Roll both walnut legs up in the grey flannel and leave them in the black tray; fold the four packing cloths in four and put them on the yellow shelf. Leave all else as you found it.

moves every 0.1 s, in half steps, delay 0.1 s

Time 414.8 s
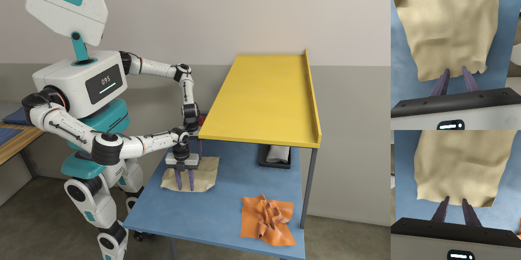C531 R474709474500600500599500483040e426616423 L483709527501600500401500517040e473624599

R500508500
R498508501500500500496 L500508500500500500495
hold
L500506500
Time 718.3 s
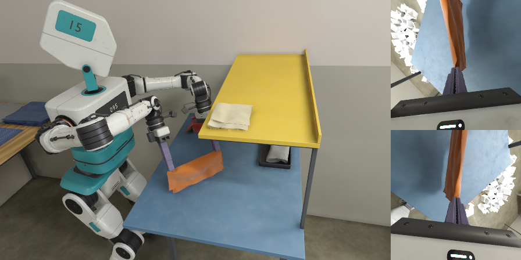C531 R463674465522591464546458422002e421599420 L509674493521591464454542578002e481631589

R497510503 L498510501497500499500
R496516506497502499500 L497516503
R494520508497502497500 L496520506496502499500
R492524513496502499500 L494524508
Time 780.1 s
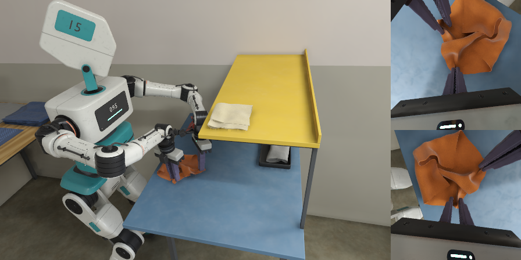C531 R460709491505600507582500442018e426625420 L490709505492600497466501594002e480645581

hold
hold
hold
hold
hold
R501508497
hold
R502510499
hold
hold
hold
hold
R499508498
hold
hold
R502510499
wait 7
R499508498
hold
hold
R502510499
hold
hold
hold
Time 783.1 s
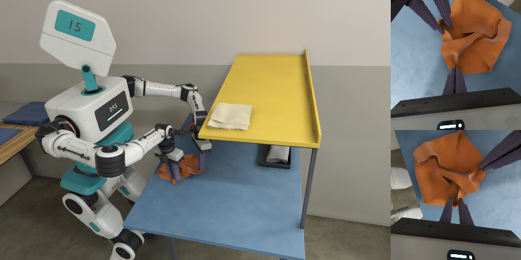C531 R460709491505600507582500442018e427625420 L490709505492600497466501594002e480645581

hold
hold
hold
hold
R499508498
hold
hold
R502510499
hold
hold
hold
hold
R499510498500500500494
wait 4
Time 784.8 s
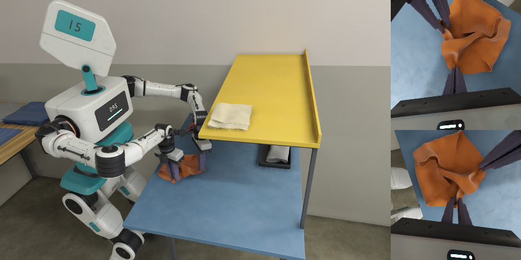C531 R460709492506600507582500442012e426625420 L490709505492600497466501594002e480645581

hold
R501510497501500502494
R501510497501500502494
hold
hold
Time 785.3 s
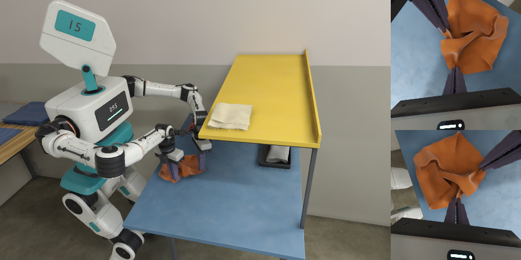C531 R460709491505600508581501442004e426625420 L490709505492600497466501594002e480645581

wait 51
L500510500
R499506498 L500508500
R499502498 L500504500
R500496500 L500498500
R500490500 L500492500
R499484498499510498500 L501484502500494500500
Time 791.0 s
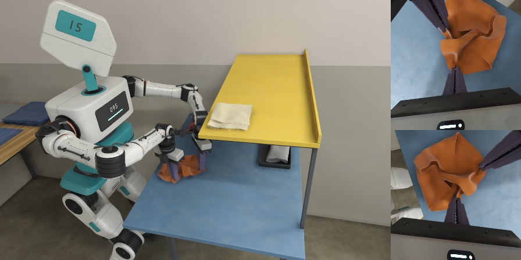C531 R460708491505600508581501442003e426625420 L490708505492600497466500594002e480645581

R499480498497522499500 L501480504500490500500
R497476497498528501495 L501476504500488500500
R495474498500528500500 L502474506500486500500
R494472494500528500500 L505472507501486502500
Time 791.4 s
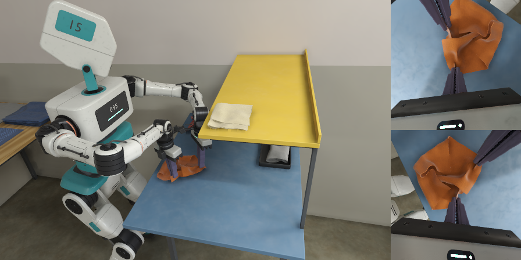C531 R460703491506600506571500430003e426623419 L490703506492600496460501591002e480643582

R495470491500528500500 L505470507501486502500
R495468493500526500500 L503468509500486500500
R495468493498522501500 L501468510500486500500
R497466491496506499500 L502466512499484498500
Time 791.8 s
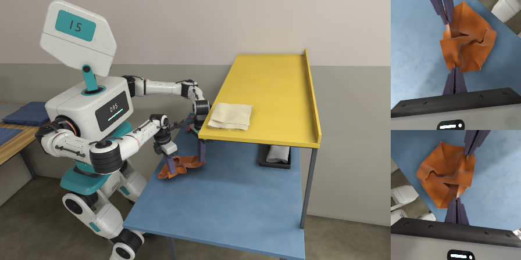C531 R459697489508600505557499418003e425619418 L491698508492600495451500587002e480640584

R500464487495490498500e492468494 L502464512497482497500
R498462484494484496500 L499462515494482496500
R498462484494482496500 L498460520494482496500
R502460482494482496500 L499460522494482496500
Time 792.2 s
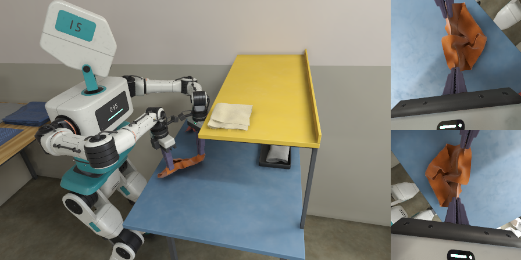C531 R458688486510599501561495421003e423613417 L491688511496600491439505579002e480638588

R502458482494482496500 L498458520494482496500
R500458483494482494500 L497458520494482496500
R500458483494482494500 L497458520494482496500
R505458485494482494500 L498460518494482496500
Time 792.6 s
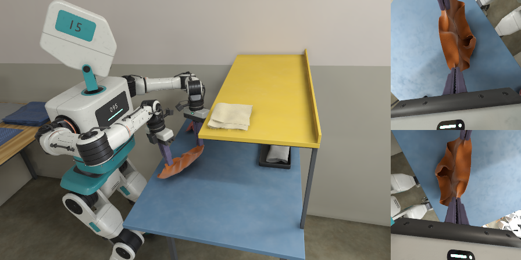C531 R459679483514599499571489430003e420608415 L491679516501599486429511570002e479635595

R505460485492482494500 L499460515495482493500
R511460488493482492500 L498460513495482491500e495476521
R515462488493482492500 L500460513495482491500
R521460486494480489500 L500462513495480491500
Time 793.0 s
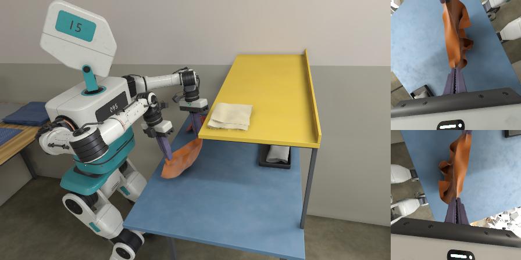C531 R460670480520598496579482441003e418604413 L490670519510598483421518559002e478630600

R524460485494480489500e487478494 L500462513495480491500
R527462486494482489500 L500460511494482489500
R530462488494482489500 L500462511494482489500
R530462488492482490500 L501464510495482491500
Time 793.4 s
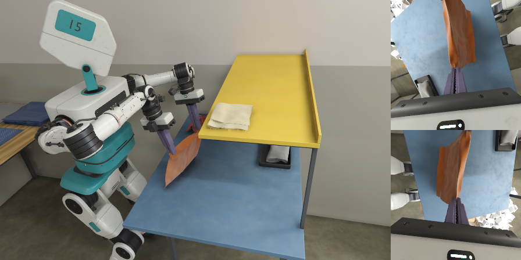C531 R466662477528596495585473454003e415600412 L490662521520596480415527546002e476626604

R530462488492482490500 L503462508495482491500
R528464490494484489500 L502464506495484491500
R528464490496486489500 L506464504494486489500e496474506
R526466491496488489500 L508466504497488491500e494466508
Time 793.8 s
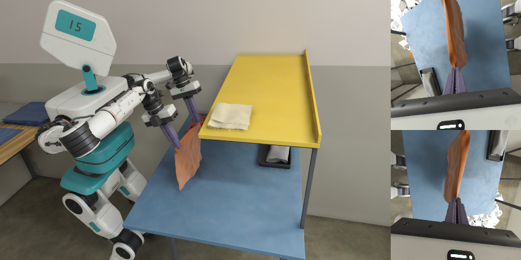C531 R472653474536593495587465467003e414598412 L491654523529594479412534534002e476623605

R525466491497490491500 L510466503497490491500e496472501
R523470492497492491500 L511470502497490492500e499480496
R521474493497492492500 L509474501499492492500
R517480494498494494500 L506480500500494494500
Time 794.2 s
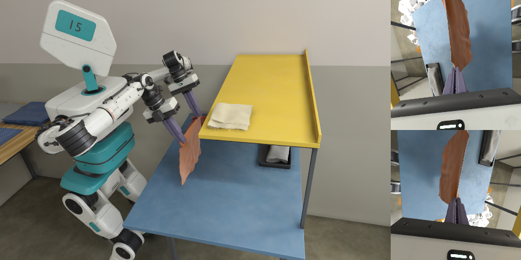C531 R477646473543590496587458474003e412596411 L493646523536591479413541526002e475617606

R511486496499496496500 L506488500499496496500e496484501
L504494501
L501498502499498498500
R499500498
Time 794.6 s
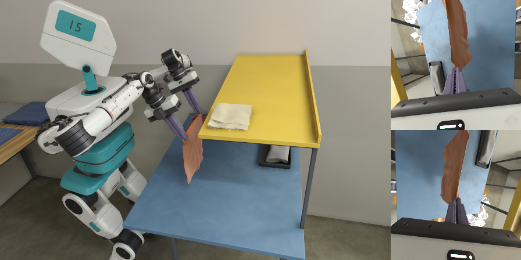C531 R480644472545589497587456477003e411596411 L494644523539590479413543524002e475614605

hold
hold
hold
hold
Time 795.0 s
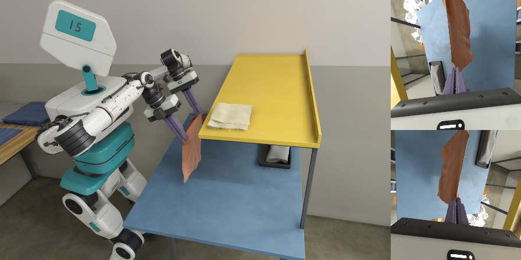C531 R480644472545589497587456477003e411596411 L493644523540590479413544523002e475614605

hold
hold
hold
hold
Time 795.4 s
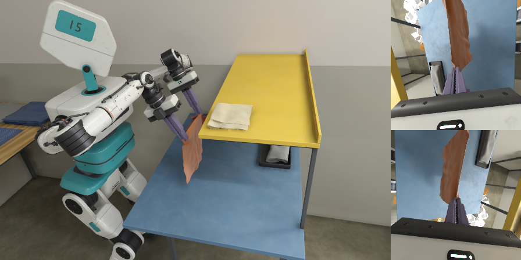C531 R480644472545589497587456477003e411596411 L493644523540590479413544523002e475614605

hold
hold
hold
hold
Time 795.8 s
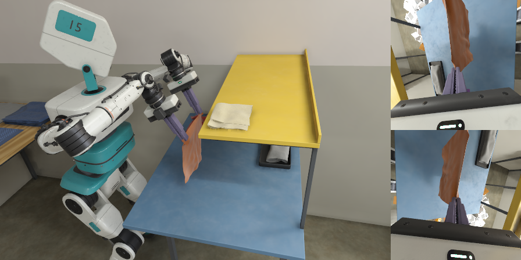C531 R480644472545589497587456477003e411596411 L493644523540590479413544523002e475614605

hold
hold
hold
hold
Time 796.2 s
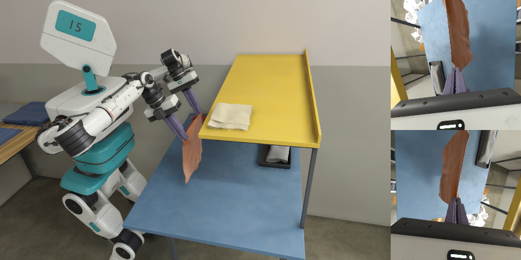C531 R480644472545589497587456477003e411596411 L493644523540590479413544523002e475614605

hold
hold
hold
hold
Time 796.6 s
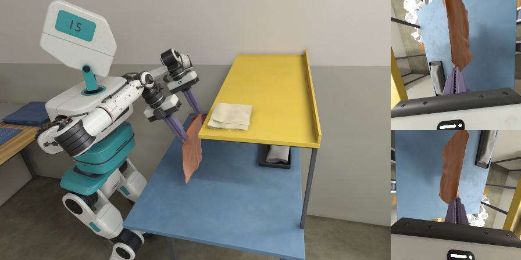C531 R480644472545589497587456477003e411596411 L493644523540590479413544523002e475614605

hold
hold
hold
hold
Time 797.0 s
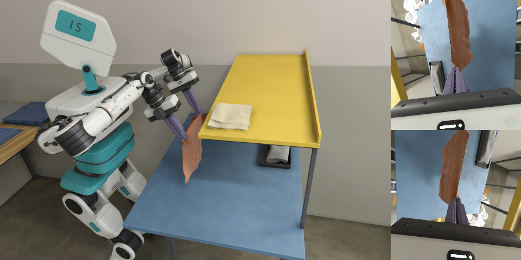C531 R480644472545589497587456477003e411596411 L493644523540590479413544523002e475614605

hold
hold
hold
R513502495497500497500 L514502497501500496500
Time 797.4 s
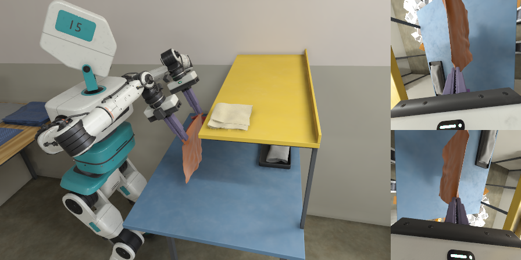C531 R480644472545589497587456477003e411596411 L493644523540590479413544523002e475614605

R527504493497500492500 L528504495499500492500
R540508488496500489500 L542508492498500488500
R548510485495500485500e502504499 L551510489497500484500
R550514485496502482500 L553512488496500482500
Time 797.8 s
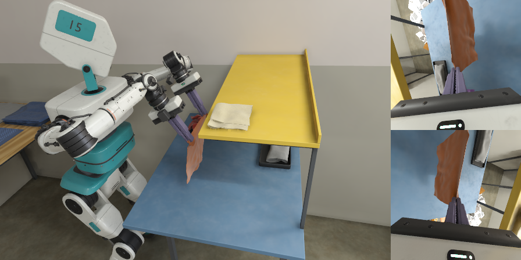C531 R486645470550586495584450478003e412597411 L500645521545586478416550523002e475615605

R550514485495502480500 L551514489495498480500
R542516487495500480500 L543516489495498480500
R533518491493500481500 L533518493495500480500
R519522493495500485500 L520520497497500484500
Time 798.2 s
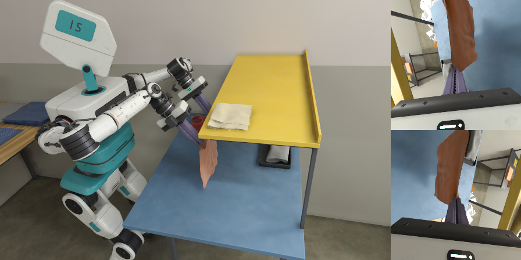C531 R496648468561579492576439479003e413599411 L510648519556579476423561521002e475619606

R508524497497500491500 L511522500499500490500
R501528497499502498500 L503528501501500497500
R497532499501502504500 L499532503501498504500
R496534499502500506500 L497534503502498506500
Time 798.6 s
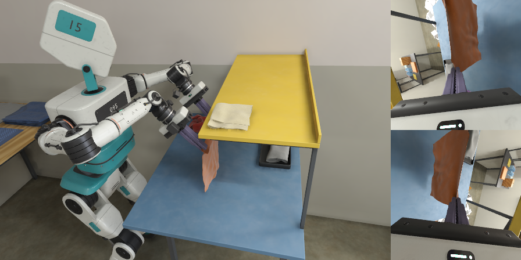C531 R497653467565575491573435480003e414602410 L512653518560576475427565520002e474622608

R494536500503500508500 L493536505503500508500
R490538501501500510500 L491538503503500509500
R484540503502502512500 L487540505504500511500
R476540504503502514500e505508502 L477540508505500515500
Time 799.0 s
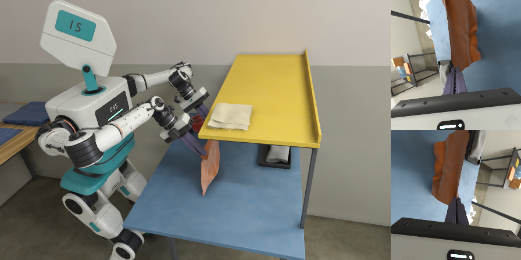C531 R496661468560579492577440479003e415605410 L510661519555580476423560521002e474625608

R467542507503500516500e502506499 L468540511506498517500
R459542510504500518500 L460544514506498517500
R455544511504502518500 L454544514507500514500
R451544513502502518500 L452544515508500516500
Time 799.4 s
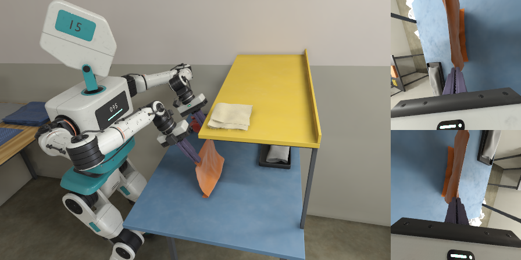C531 R488670470551586494583450477003e416607409 L503670521546586479417550523002e474627608

R450544513502500518500 L450544515506498517500
R451542511504500518500 L452542515506498517500e498508507
R453542510504500518500 L454542514506500517500e498504505
R455542511502500518500 L456542513506500517500
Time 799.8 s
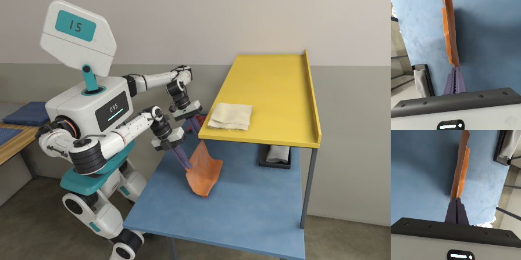C531 R478679473539592497589461476003e416611409 L492679524536592483411539525002e474629609

R455542511502502518500 L456542513508498516500
R455542511503502516500 L454542514508498516500
R453540512503500516500e501512497 L454540514506500517500
R455540511504500518500 L456540513506500517500
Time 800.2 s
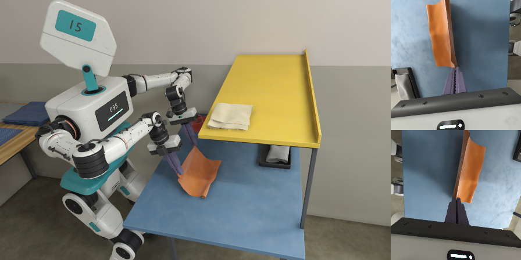C531 R468688475528596499593473474003e417615409 L482688526525596487407527525002e474632609

R455538511502500518500 L456540513506500517500
R459536510502500518500 L458536513506500517500
R461532509504500518500 L460532512506500517500
R465528508503500516500 L465528510507500514500
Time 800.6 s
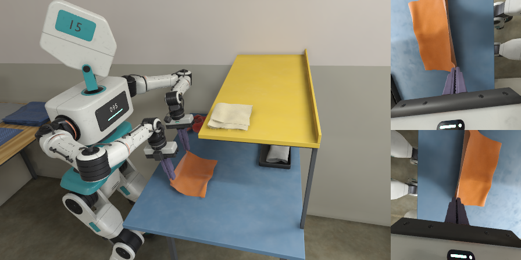C531 R459696478515599501596485474003e418618409 L473696529512599491405514526002e473635610

R468526507503500514500 L469526509507500514500
R470526506500500513500 L472524510507500513500
R473522507500502513500 L474524509504500511500
R477518506502502512500 L477520508504500511500
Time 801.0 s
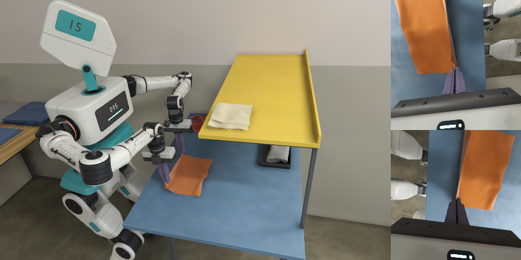C531 R453701480507600503596494474003e419622410 L467701531504600495404505527002e473638609

R480514505501500510500 L481514507505500509500
R486510503501500508500 L487510505505500507500
R492508501500500506500 L492508503504500505500
R496504499 L496504501
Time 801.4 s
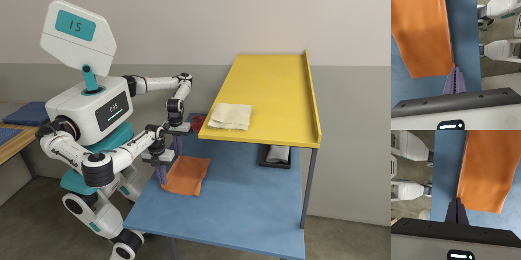C531 R448705481499600504596502473003e419625410 L463705532497600497404497527002e473640608

hold
hold
hold
R500498500501500502522 L499500503500500500522
R500496500 L499498503498498501500
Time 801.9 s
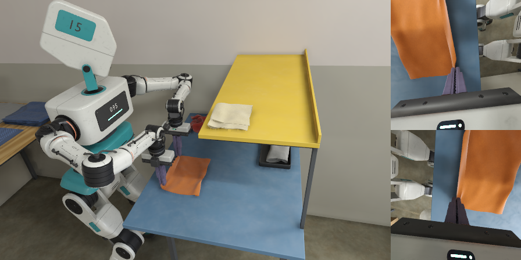C531 R448705481498600504596503473003e420625410 L462705532496600498404497527002e473640608

hold
hold
R500494500 L498494501
R498486501 L498486501
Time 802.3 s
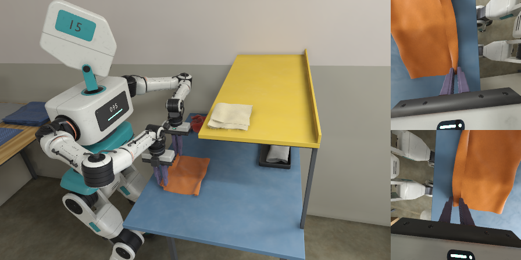C531 R448705481497600504596504473020e419625410 L462705532496600497403497526010e472640609

R496476501 L499478503
R496472499500500500515 L499472503500500500516
R497472499e497478499 L496472501
R501474497 L500472500
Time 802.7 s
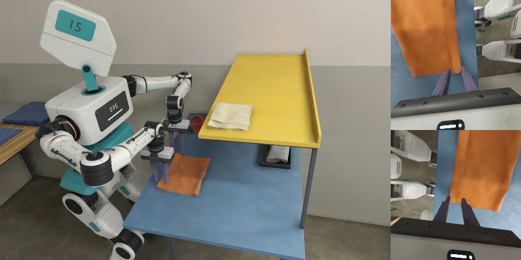C531 R447700481497600504596504473040e419623410 L462700533496600497403497526040e473638609

R511474494502500499500 L513474500
R523474492501500497500 L526474495497500499500
R536476487501500497500 L538476493
R547478483501500497500 L548478492497500499500
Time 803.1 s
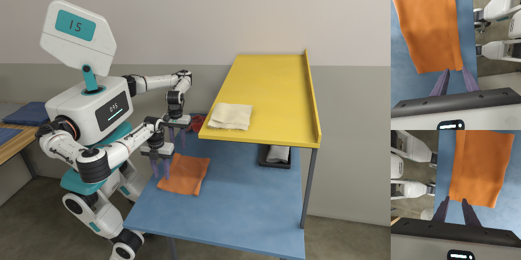C531 R450694480498600505596503473040e418619409 L464694532496600496403497526040e473635609

R553480482503500497500 L553480488497500497500
R552484484 L555484487497500497500
R546492486501500496500 L547492488497500499500
R540498488 L541498490497500499500e505492490
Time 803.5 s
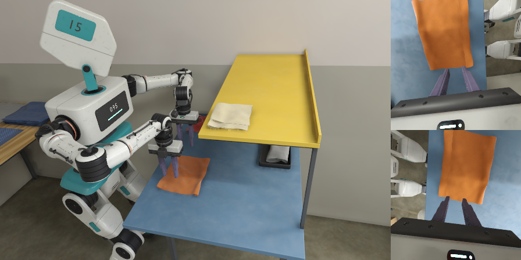C531 R460690476500600507596502474040e418618410 L475690530497600494403499526040e474634608

R533504491 L533502491
R527506493 L527506493
R520506495 L520508495
R513506495e504496505 L514506497
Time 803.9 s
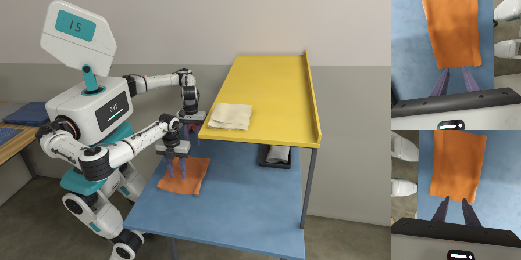C531 R468690474501600507596501474040e420619411 L483690528498600493404499526040e475633607

hold
hold
hold
R500500500
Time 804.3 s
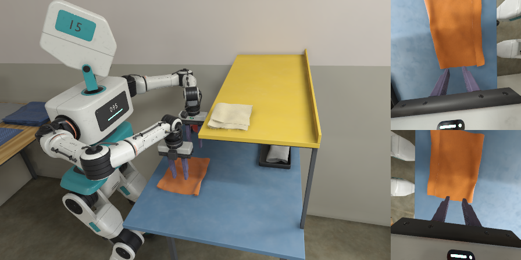C531 R470691473501600506596500474040e420619412 L484691528498600493404500526040e475633606

hold
hold
hold
R498500501
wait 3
R498506501 L497508497
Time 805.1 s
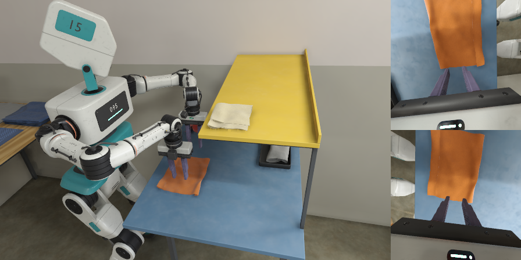C531 R469691473502600506596500474040e420619412 L484691528498600493403500526040e475633606

R494514500 L492514496
R489522500 L488522496
R487526498 L485526495
R489530498 L485530495
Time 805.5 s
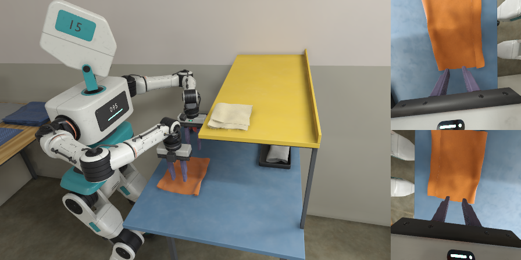C531 R468694473501600506596500474040e420620411 L482695527498600493403500526040e475635606

R491530499 L487528494
R492528501 L492526496
R494524502 L495526498
R498522501 L497524499
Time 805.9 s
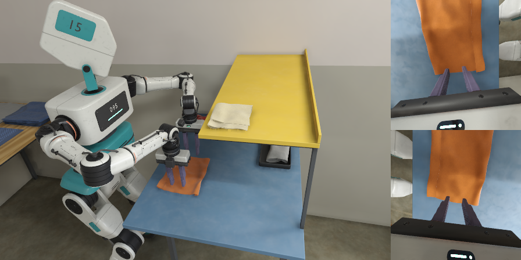C531 R466701473502600506596500474040e419624410 L480701526498600493403500526040e475637605

R500522500 L498520501
R500518500 L500518500
R500514500 L502514499
R500510500 L500510500
